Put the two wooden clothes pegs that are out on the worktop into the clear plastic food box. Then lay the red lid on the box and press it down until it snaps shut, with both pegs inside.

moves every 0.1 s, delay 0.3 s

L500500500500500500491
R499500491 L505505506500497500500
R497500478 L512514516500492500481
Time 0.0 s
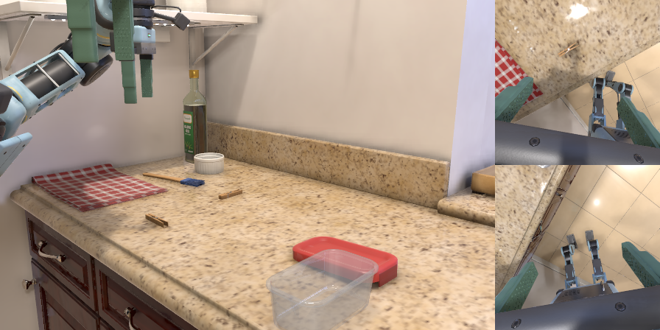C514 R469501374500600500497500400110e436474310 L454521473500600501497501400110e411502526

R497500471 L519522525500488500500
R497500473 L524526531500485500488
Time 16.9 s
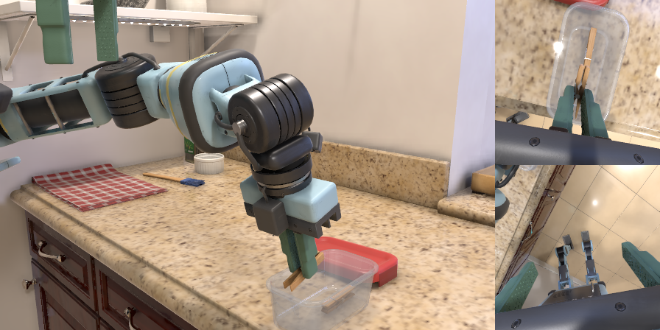C514 R468501361500600500497500400110e433475299 L524571390524594524570500429011e462515436

L500508501
hold
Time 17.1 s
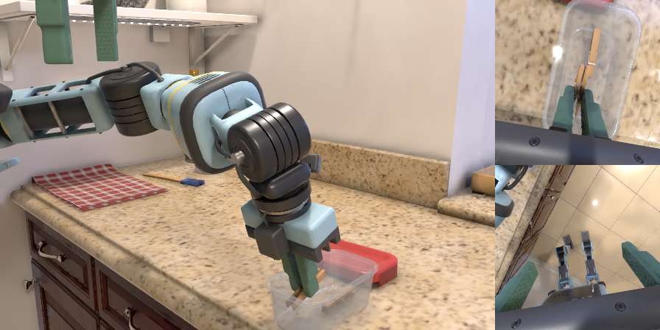C514 R468501361500600500497500400110e433475299 L525576390526593526570500429011e462518436

hold
hold
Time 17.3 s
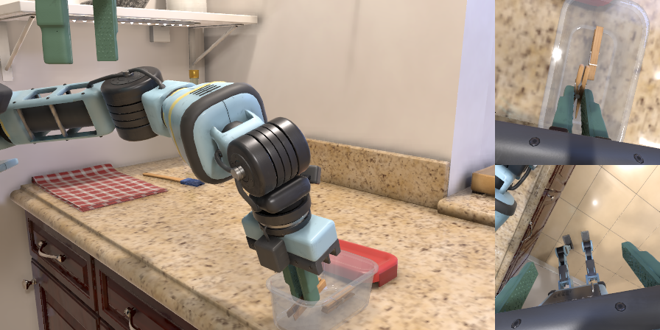C514 R468501361500600500497500400110e433475299 L525579391526593527570500429023e462519436

hold
L499485498
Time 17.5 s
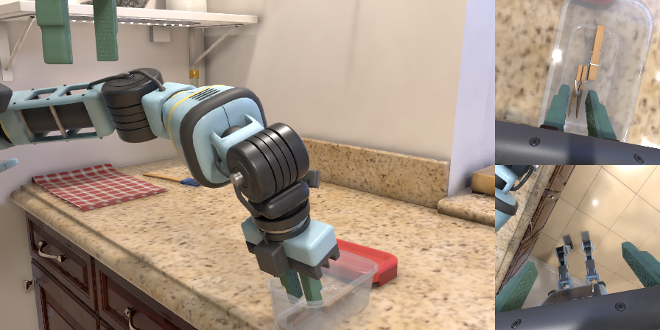C514 R468501361500600500497500400110e433475299 L525579391526593527570500429023e462519436

L498469498499499500500
L498459502497494502500
L500459508495488505500
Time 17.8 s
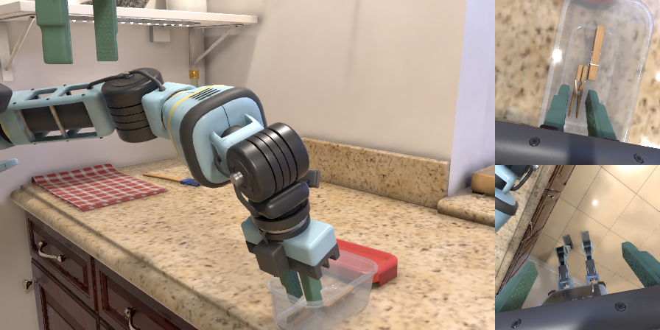C514 R468501361500600500497500400110e433475299 L525579391526593527570500429023e462518436

L505470516492480507500
L509485523488474509522
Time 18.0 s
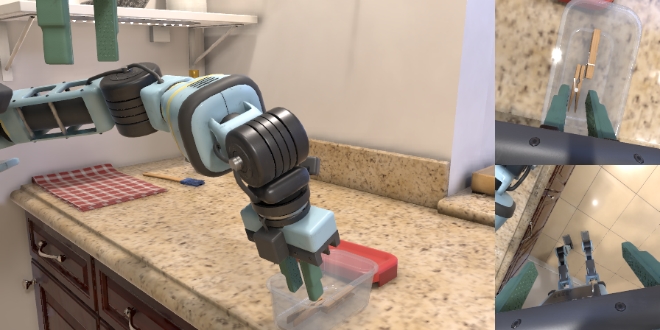C514 R468501361500600500497500400110e433475299 L524571390526593526572500430023e461514436

L512496528485470508500
L513499528484470507540
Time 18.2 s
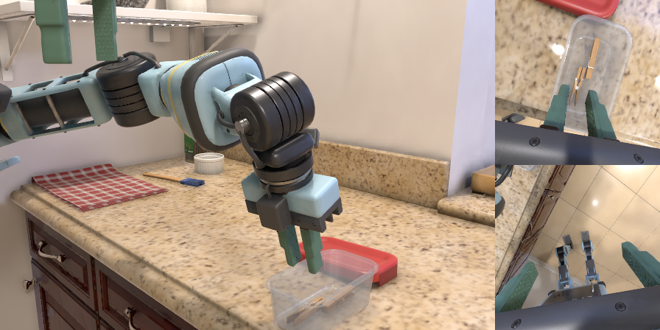C514 R468501361500600500497500400110e433475299 L525562393519595524579500439023e461512435

L514499527484470505500
L515499527484469503533
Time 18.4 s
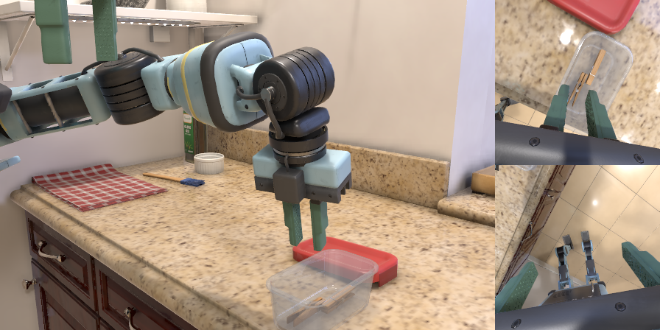C514 R468501361500600500497500400110e433475299 L527560398508598517590500457034e461513436

L516499526484469501500
L517499526484470499529
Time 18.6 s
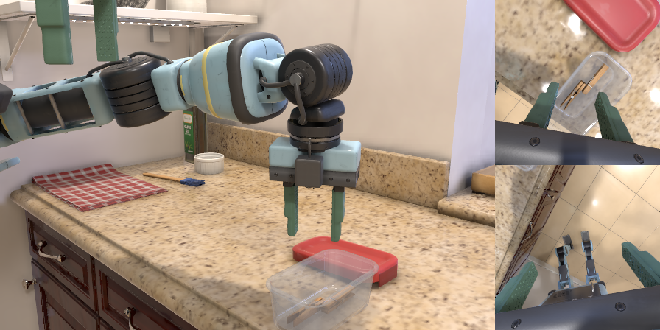C514 R468501361500600500497500400110e433475299 L530560404501600506598500478063e462515439

L517498527484470497500
L518498528484470495500e496500558
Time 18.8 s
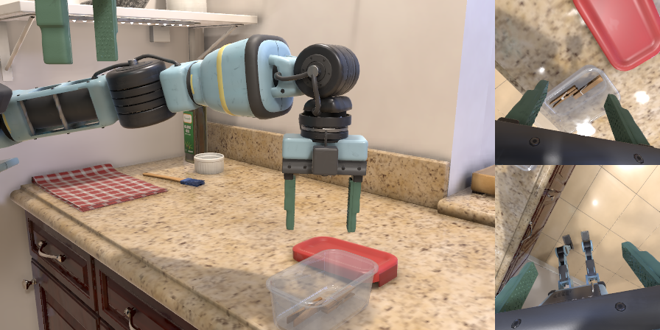C514 R468501361500600500497500400110e433475299 L533559410500600494600500502088e463515447

L518498527485471493500
L517498524487474493500
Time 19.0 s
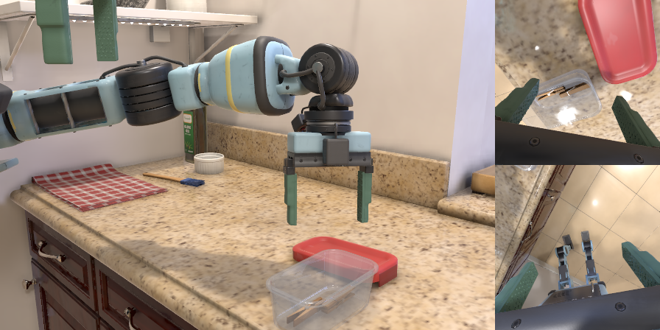C514 R468501361500600500497500400110e433475299 L536559415504598482597500524109e464516458

L514498520490479494500
L510499515493484495500
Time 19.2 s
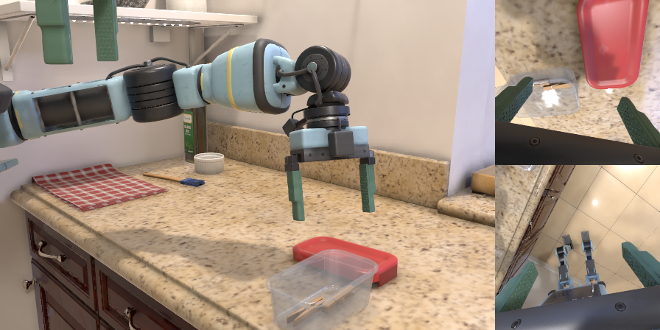C514 R468501361500600500497500400110e433476299 L540559422514595473589500545110e462516470

L506499508496491497500
hold
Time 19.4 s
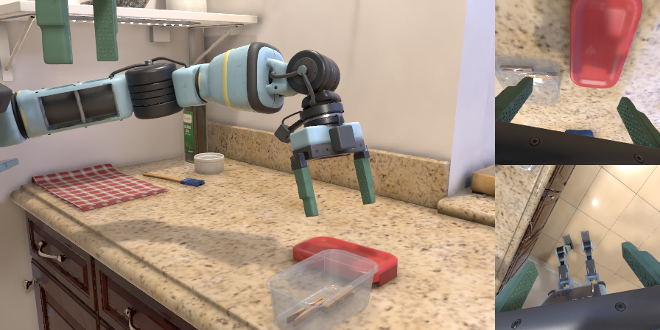C514 R468501361500600500497500400110e433475299 L544559427524591468580500560110e460517478

hold
hold
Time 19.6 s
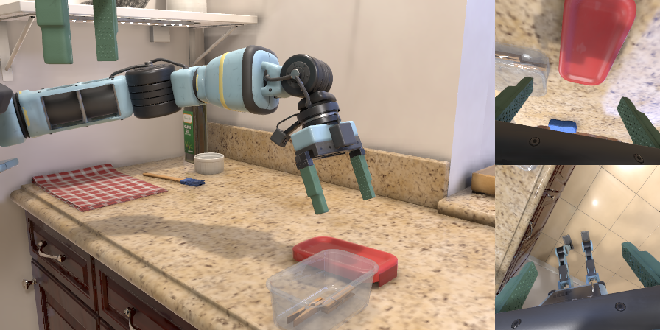C514 R468501361500600500497500400110e433475299 L545559429531589466573500568110e459517481

L499513502
L499527504501501500500
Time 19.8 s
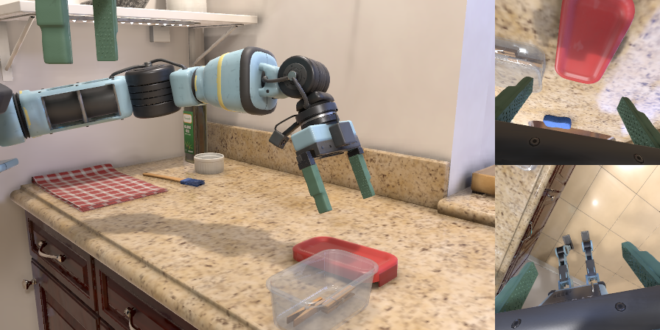C514 R468501361500600500497500400110e433475299 L546558429531589466572501569110e459517481

L499538505
L499540504501501499500
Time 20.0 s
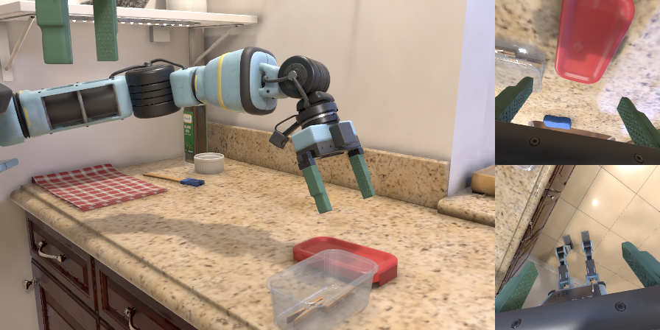C514 R468501361500600500497500400110e433475299 L546560430531589466573500569110e459518482

L499535504
L499527502
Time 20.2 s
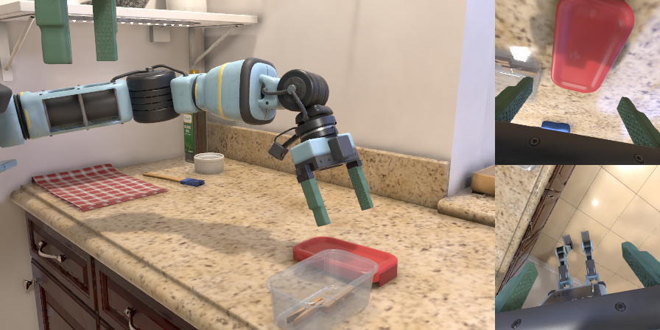C514 R468501361500600500497500400110e433475299 L545568431531589467573500568110e459522483

L500520501
L500515500
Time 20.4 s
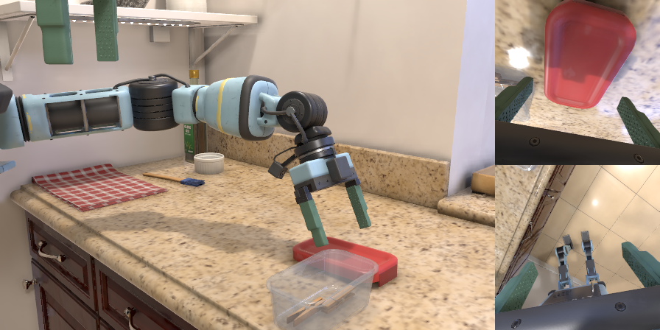C514 R468501361500600500497500400110e433475299 L545576432531589467574499568110e459525485

L500507500
hold
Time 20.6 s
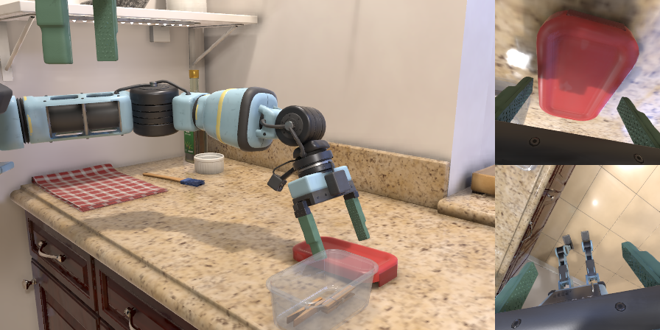C514 R468501361500600500497500400110e433475299 L545581432532589467574499568110e459528485

L500500500
hold
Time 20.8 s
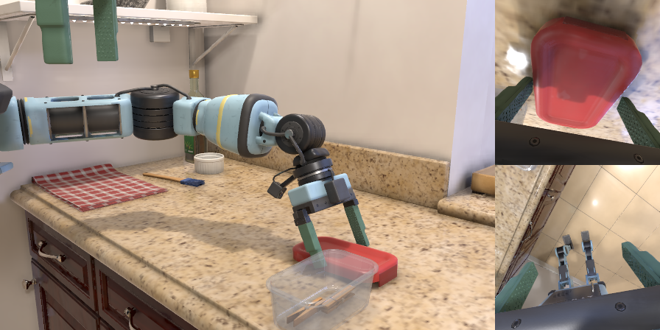C514 R468501361500600500497500400110e433475299 L545583432532589467574499568110e459529485

L500500499500500500484
hold
L500500500
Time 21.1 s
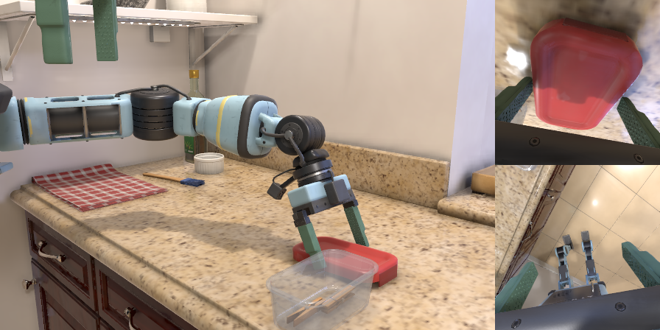C514 R468501361500600500497500400110e433475299 L545583432532589467574499568110e459529485

hold
L500498500
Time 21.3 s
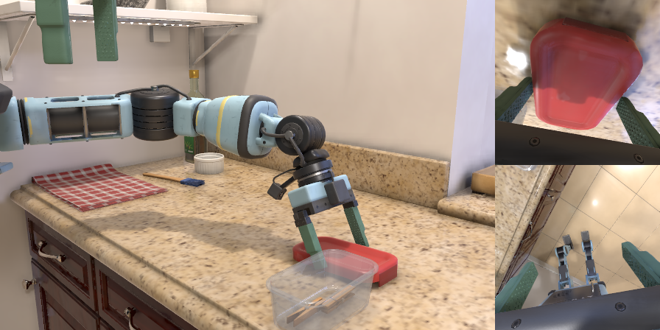C514 R468501361500600500497500400110e433475299 L545583432532589467574499568097e459529485

L500485500
L500470500
L499457499
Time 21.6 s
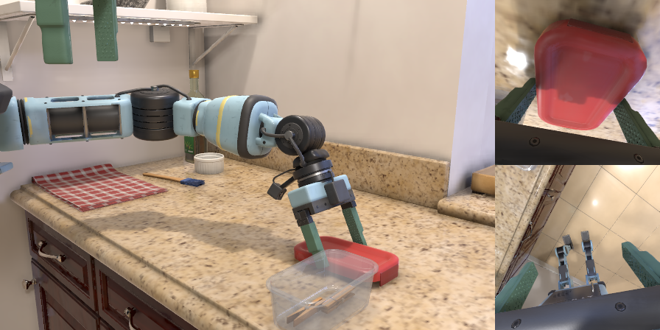C514 R468501361500600500497500400110e433475299 L545583432532589467574499568097e459528485

L498453497500498501500
L496457489499487503500e499471493
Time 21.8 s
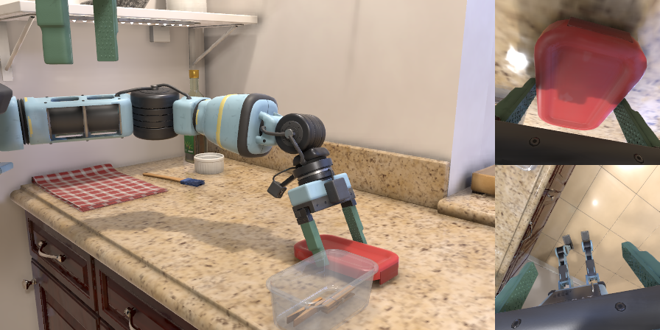C514 R468501361500600500497500400110e433475299 L545579432532589467574499568097e459526485

L494468481499476504500
L491480476500469504500
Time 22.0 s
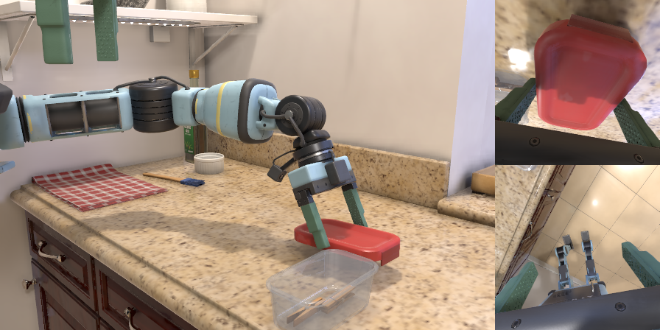C514 R468501361500600500497500400110e433475299 L545569431532589467573499568097e459521484

L490491474499466505500
L490498474498466505500
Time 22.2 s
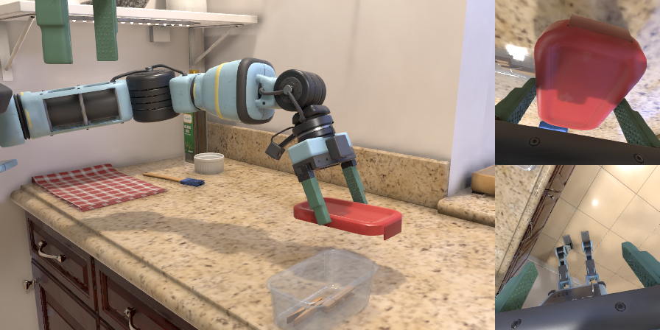C514 R468501361500600500497500400110e433476299 L544560429534589470564501577097e458514482

L490501474497466504500
L489502473497465504500
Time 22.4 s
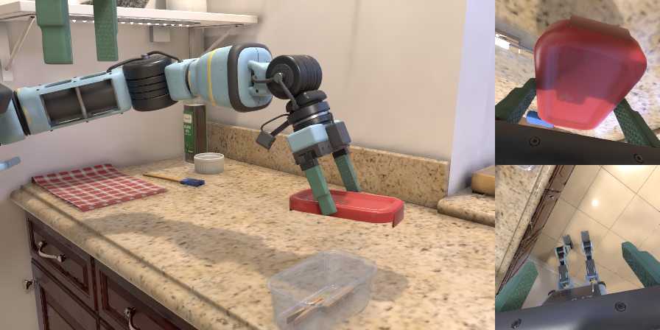C514 R468501361500600500497500400110e433476299 L542557423537590479544503590097e459510478

L488502473496465504500
L489503473496465503500
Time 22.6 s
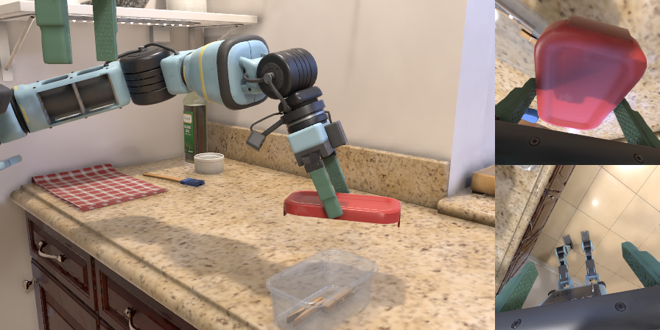C514 R468501361500600500497500400110e433476299 L540557418539591487520506598097e459507473

L489506473496466502500
L489509474496467502500
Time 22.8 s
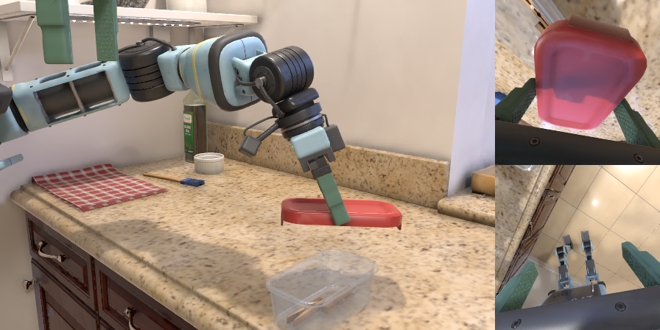C514 R468501361500600500497500400110e433476299 L538557412539592494494509599097e460505467

L490511477496470501500
L491510481496475500500
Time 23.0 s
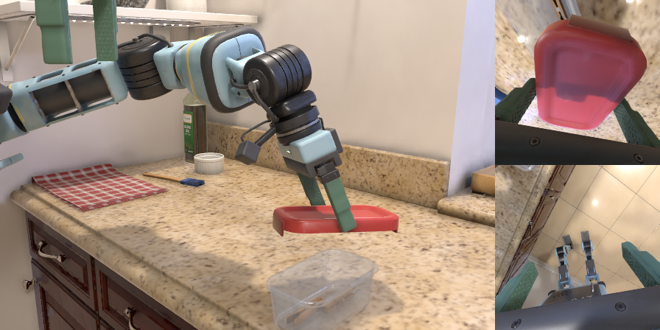C514 R468501361500600500497500400110e433476299 L535558406538592501468512594097e461505459

L493508486497482500500
L497504493499490500500
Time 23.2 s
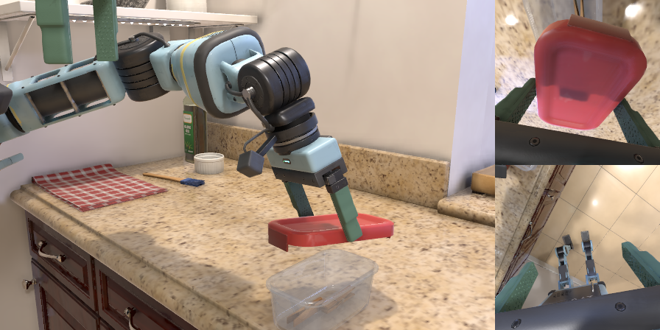C514 R468501361500600500497500400110e433476299 L533560401537593507447514584097e461505452

hold
hold
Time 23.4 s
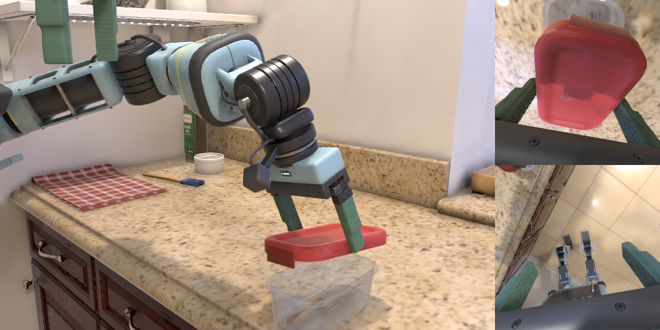C514 R468501361500600500497500400110e433476299 L531562397536593511434517573097e461506448

hold
L499505500
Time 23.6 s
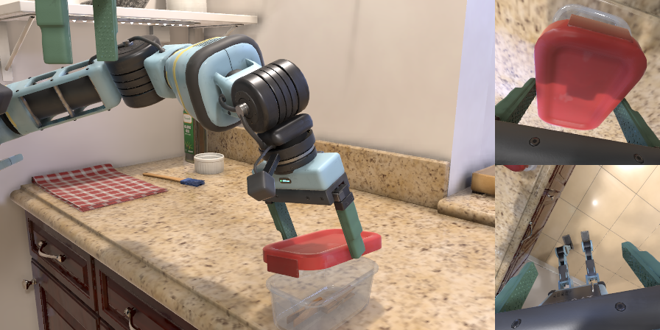C514 R468501361500600500497500400110e433476299 L531563396535593513430517569097e461506447

L498510499500499500500
L499511499
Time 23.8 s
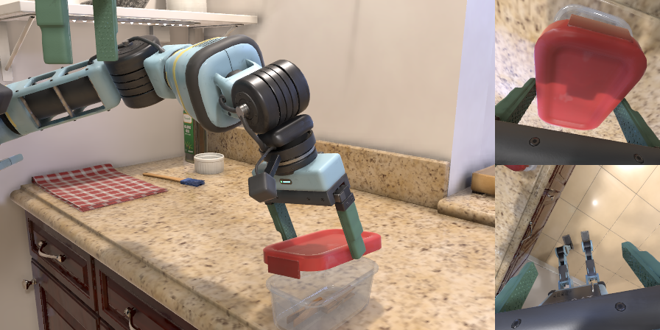C514 R468501361500600500497500400110e433476299 L531563396535593513430517569097e461506447

L499508498
L500505496
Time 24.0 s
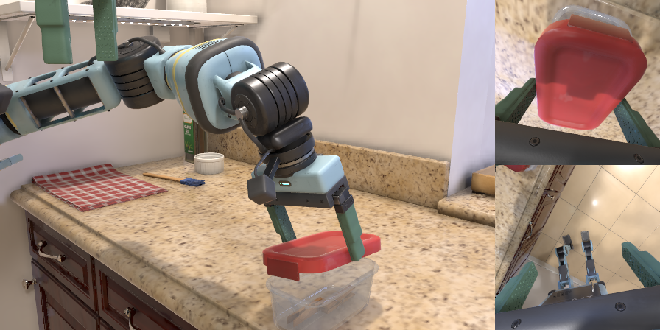C514 R468501361500600500497500400110e433476299 L531565396535593513430517569097e461507447

L500502494
L501500493
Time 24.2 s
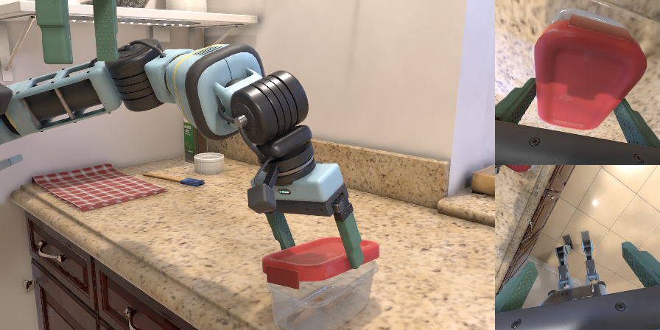C514 R468501361500600500497500400110e433476299 L530567395535593513429517569097e462508447

L501500493501500501500
L500502494503500502500
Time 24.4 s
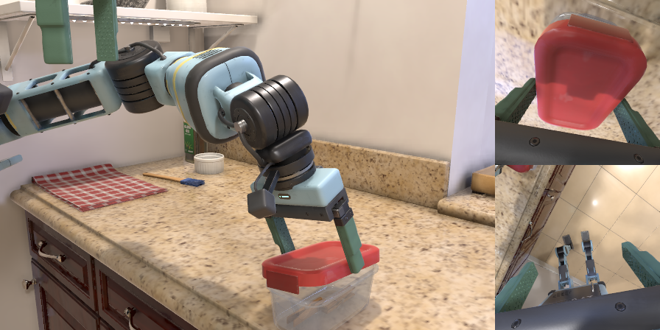C514 R468501361500600500497500400110e433476299 L530567394535593513429517569097e462509445

L500504495505501502500
L500505497507501503500
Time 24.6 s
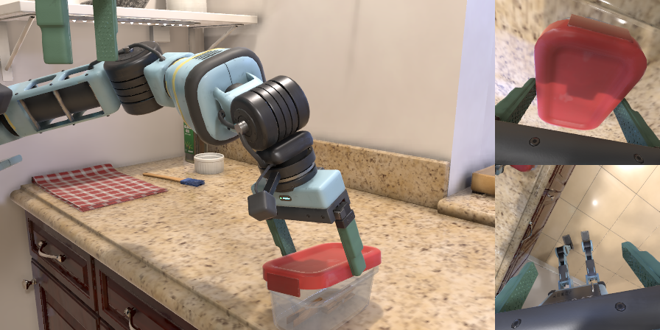C514 R468501361500600500497500400110e433476299 L531567393534593514429516569097e462509443

L501505498508501504500
L501505498507500504500
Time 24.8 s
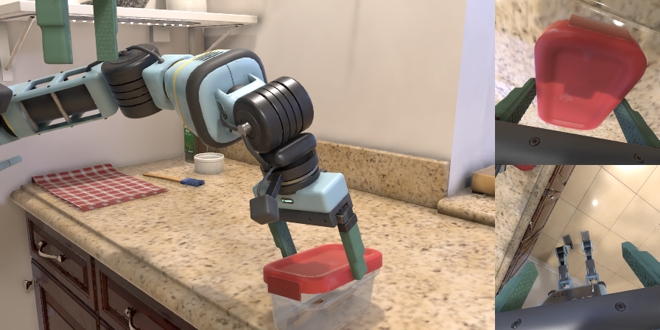C514 R468501361500600500497500400110e433476299 L531568391533593517429512570097e461510440

L500505498507500502500
L499505499505500500500
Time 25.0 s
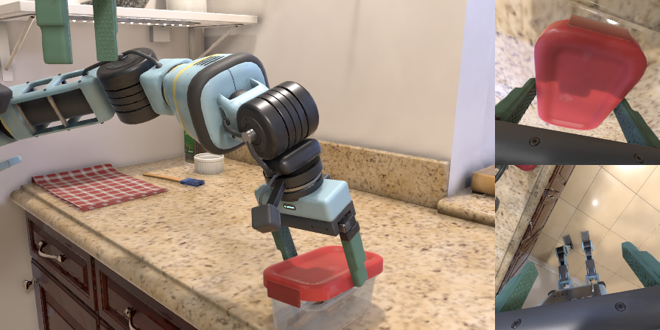C514 R468501361500600500497500400110e433476299 L531569391530593522429506571097e461513434

L499505499503500499500
hold
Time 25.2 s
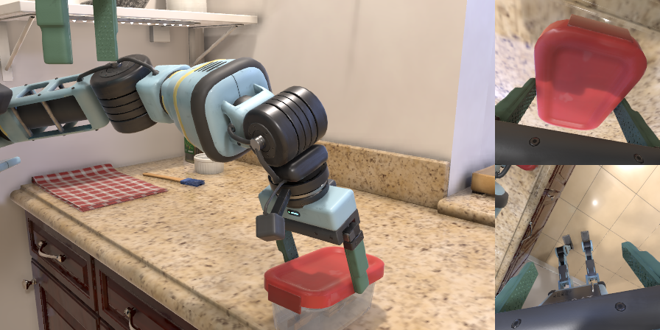C514 R468501361500600500497500400110e433476299 L531570391528592527429501571097e460515429

L500503499
hold
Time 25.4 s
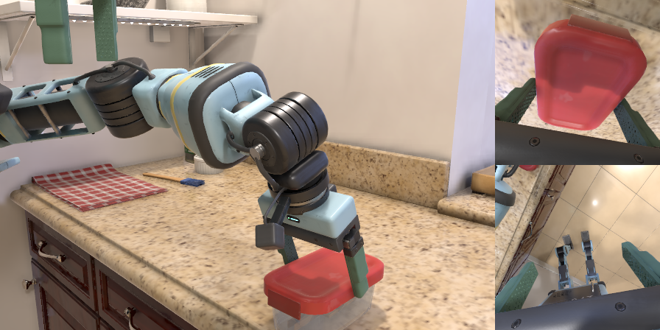C514 R468501361500600500497500400110e433476299 L531570390530591530429500571097e460515428

hold
L500503500500501500513
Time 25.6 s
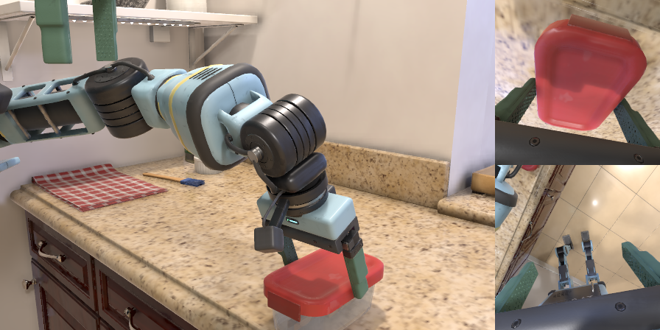C514 R468501361500600500497500400110e433476299 L531570390530591530429500570097e459515428

L500502500
L500500500500500501500
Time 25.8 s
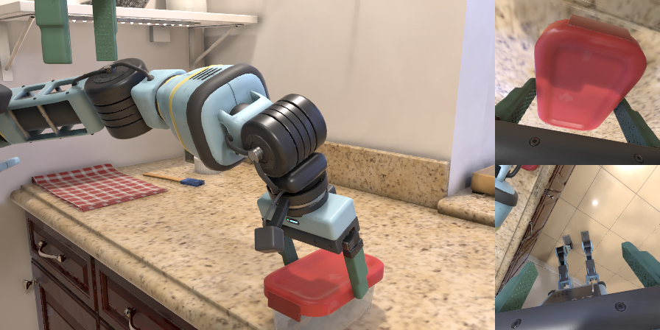C514 R468501361500600500497500400110e433476299 L531570390530591530429500570097e459516428

L500496500
L499491500
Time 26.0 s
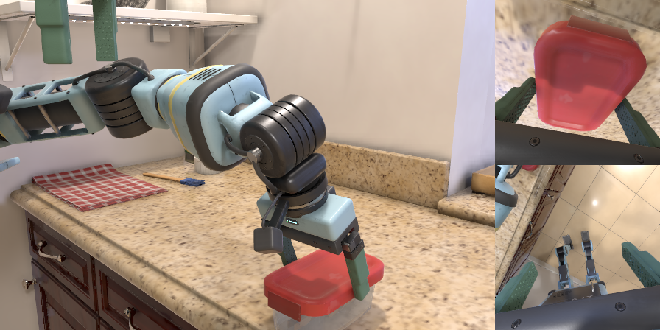C514 R468501361500600500497500400110e433476299 L531571390530591530430500571110e460515428

L501485501
L505485504
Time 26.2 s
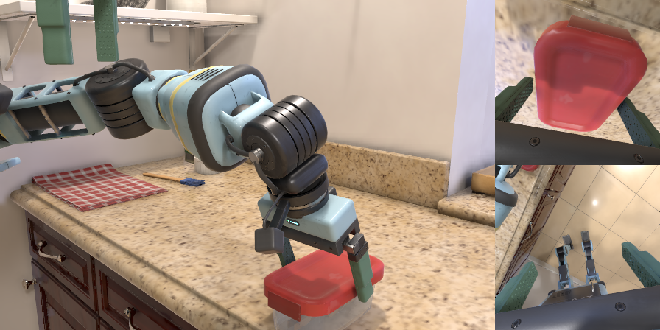C514 R468501361500600500497500400110e433476299 L531570390529591530429500571110e459515428

L507489507500500499474
L505496506
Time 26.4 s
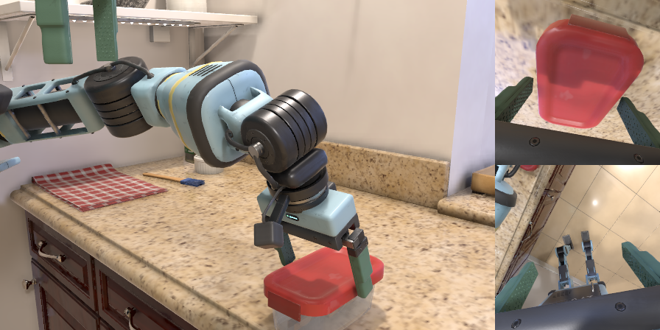C514 R468501361500600500497500400110e433476299 L531567391529591530429499571110e459514427

L502500503500500500461
L500503500
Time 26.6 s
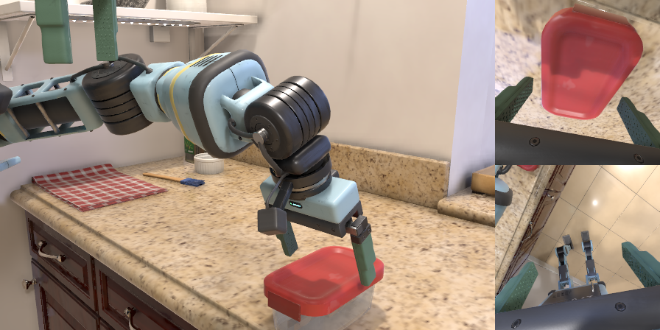C514 R468501361500600500497500400110e433476299 L532565392529591530429500571105e459513427

L500505499
L500507499
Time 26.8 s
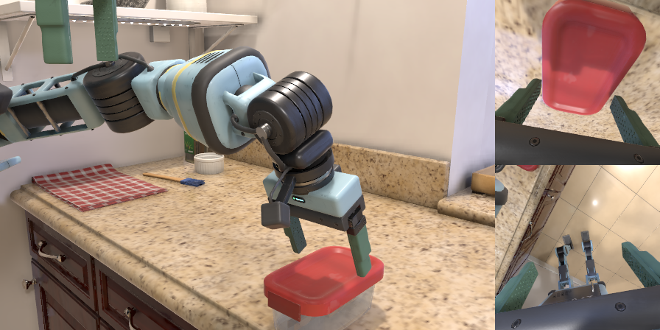C514 R468501361500600500497500400110e433476299 L533565393530591530429500571076e459513428

L500508500
L500508500
